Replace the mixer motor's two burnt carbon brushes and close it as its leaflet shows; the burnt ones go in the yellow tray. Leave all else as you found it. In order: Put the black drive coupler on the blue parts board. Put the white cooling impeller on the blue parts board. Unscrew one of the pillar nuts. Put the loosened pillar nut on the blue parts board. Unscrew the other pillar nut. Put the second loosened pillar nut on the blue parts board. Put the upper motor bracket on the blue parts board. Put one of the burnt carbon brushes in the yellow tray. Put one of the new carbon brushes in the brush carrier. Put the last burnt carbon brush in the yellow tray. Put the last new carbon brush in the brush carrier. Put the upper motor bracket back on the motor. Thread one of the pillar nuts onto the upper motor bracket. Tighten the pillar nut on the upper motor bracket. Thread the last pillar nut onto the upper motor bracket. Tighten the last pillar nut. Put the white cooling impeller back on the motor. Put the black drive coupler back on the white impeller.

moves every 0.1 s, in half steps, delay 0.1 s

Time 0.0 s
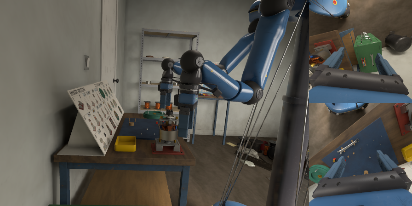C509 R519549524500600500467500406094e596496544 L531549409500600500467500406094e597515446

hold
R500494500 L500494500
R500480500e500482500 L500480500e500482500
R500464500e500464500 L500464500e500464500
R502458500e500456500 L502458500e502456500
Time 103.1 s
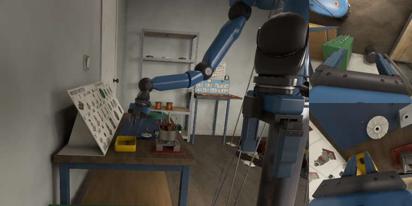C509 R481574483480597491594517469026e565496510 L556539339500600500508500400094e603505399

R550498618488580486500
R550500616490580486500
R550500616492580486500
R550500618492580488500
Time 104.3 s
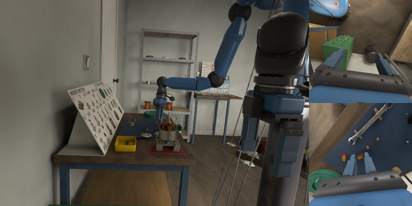C509 R513575560497600498446497416026e589506532 L556539339500600500508500400094e603505399

R526514563504542494500
R513516530502522498500
R504514508
R500510500
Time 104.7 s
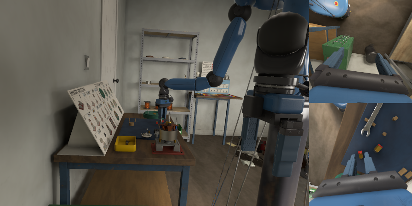C509 R518578571500600499426500433026e588505536 L556539339500600500508500400094e603505399

R498506500
hold
hold
hold
hold
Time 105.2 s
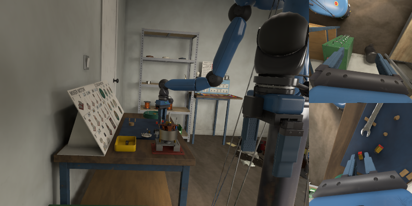C509 R518579571500600500426500433026e588505536 L556539339500600500508500400094e603505399

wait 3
R500510500500502500500
R500518500
R500512500
hold
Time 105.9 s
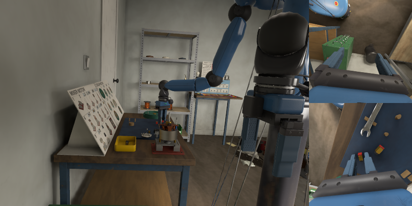C509 R518581571500600500425500434026e587505536 L556539339500600500508500400094e603505399

hold
R500500498500500500474
hold
hold
hold
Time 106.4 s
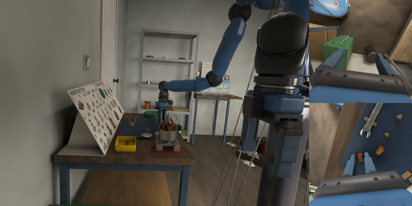C509 R518582571500600500425500434026e587505536 L556539339500600500508500400094e603505399

hold
hold
hold
hold
R500488502
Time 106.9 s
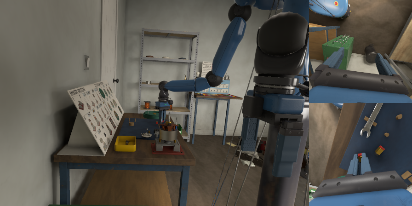C509 R518582571500600500425500434011e587505536 L556539339500600500508500400094e603505399

R500478502
R502470500
R502466496
R501464480500488500500
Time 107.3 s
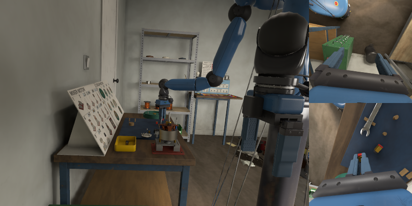C509 R518578571500600500425500434011e588505536 L556539339500600500508500400094e603505399

R499462460500472500500
R500462430500452498500
R503462402500434498500
R502462384500420500500
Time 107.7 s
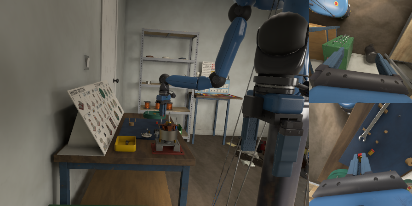C509 R518570562500600500441500420011e592506532 L556539339500600500508500400094e603505399

R502464376498414500500
R502466374498412498500
R500466372498412498500
R500468372498412500500
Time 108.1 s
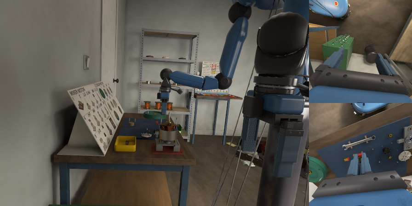C509 R518561536500600501500501400011e598507526 L556539339500600500508500400094e603505399

R500470372498412500500
R502472372498412500500
R500474372498410498500
R500478372498410498500
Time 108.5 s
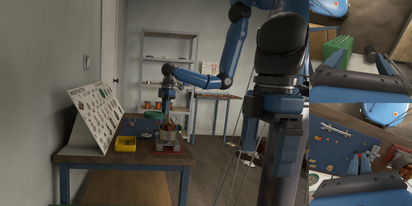C509 R519555508500600501562501421011e597507523 L556539339500600500508500400094e603505399

R500482372498412500500
R500486380498418500500
R500490392498426500500
R501496418498444500500
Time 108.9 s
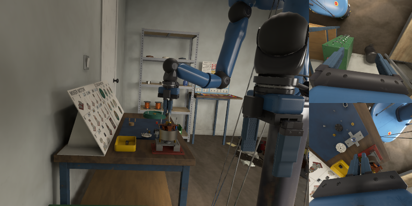C509 R520551481500600501597500476011e590506516 L556539339500600500508500400094e603505399

R500500446498464500500
R499504474498482500500
R500508494
R500508500
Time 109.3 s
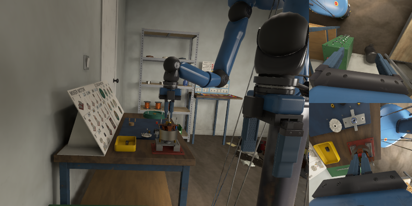C509 R520551468500600500600500506011e586504511 L556539339500600500508500400094e603505399

R500506500500500500500
hold
hold
hold
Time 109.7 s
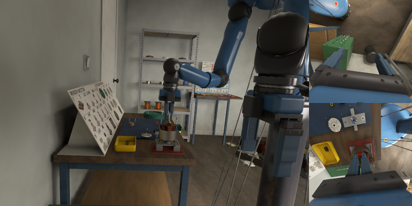C509 R520552468500600500600500506011e586504511 L556539339500600500508500400094e603505399

hold
hold
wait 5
R502502502
R502508502
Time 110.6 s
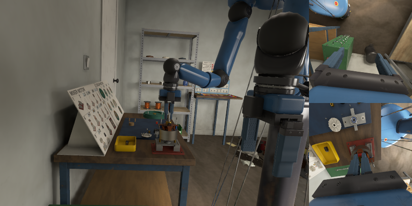C509 R520552468500600500600500506011e586504511 L556539339500600500508500400094e603505399

R500512500
R500514500
R500512500
hold
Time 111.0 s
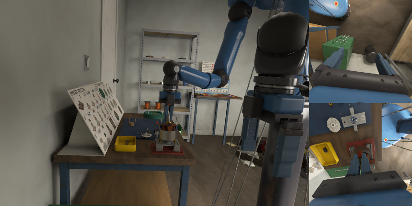C509 R520555468500600500600500506011e586504511 L556539339500600500508500400094e603505399

hold
R502502500500498500513
hold
R500502500500500500500
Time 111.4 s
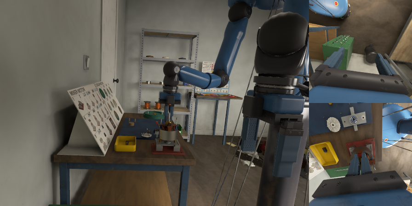C509 R520555468500600500600500507011e587504511 L556539339500600500508500400094e603505399

hold
hold
hold
R502498500
R502492500
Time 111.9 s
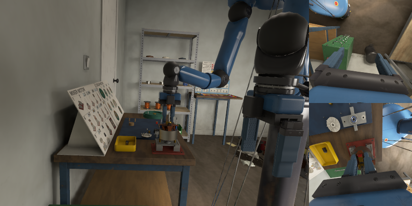C509 R520556468500600500600500507024e587504511 L556539339500600500508500400094e603505399

R500486500
R500482500
R500482496
R501488472
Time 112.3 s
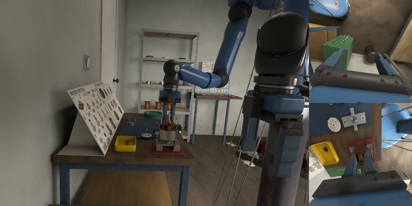C509 R520553468500600500600500507024e587504511 L556539339500600500508500400094e603505399

R502492446
R504498436
R504506438 L500500498
R503514462
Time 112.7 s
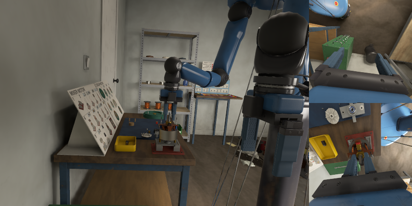C509 R520551458500600500600500507024e584502506 L556539339500600500508500400094e603505399

R500518488
R500514502
R500508502
hold
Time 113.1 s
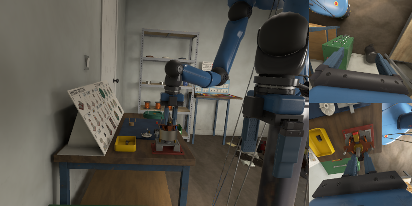C509 R521555453500600500600500507024e582501504 L556539339500600500508500400094e603505399

hold
hold
hold
hold
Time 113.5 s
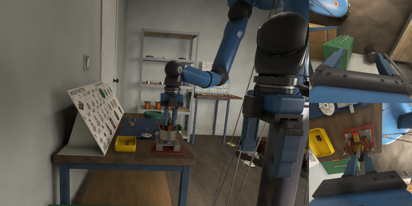C509 R521555453500600500600500507024e582501504 L556539339500600500508500400094e603505399

hold
hold
R500500502500500500476
hold
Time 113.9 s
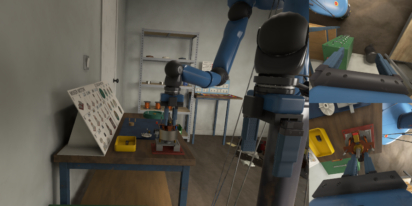C509 R521555453500600500600500507024e582501504 L556539339500600500508500400094e603505399

hold
hold
hold
hold
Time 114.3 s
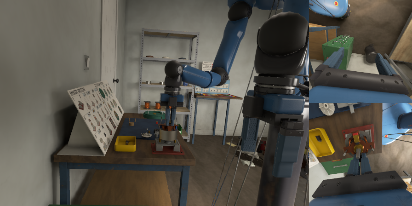C509 R521555453500600500600500507011e582501504 L556539339500600500508500400094e603505399

R500496500
R500490500
R500482500
R500474498
R490474500
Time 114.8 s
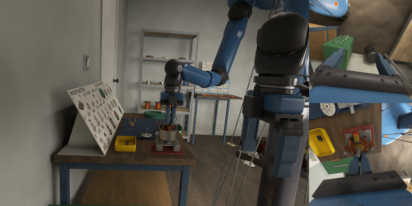C509 R521553453500600500600500507011e582501504 L556539339500600500508500400094e603505399

R472482503498500504500
R446496504496500508500
R416512505494500514500
R398530509493500516500
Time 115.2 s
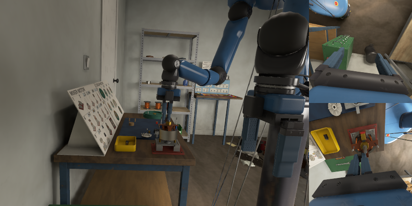C509 R514550453497600498600503507011e579500503 L556539339500600500508500400094e603505399

R390548508491500518500
R390562508491500518500
R398566509491500518500
R412564507493500516500
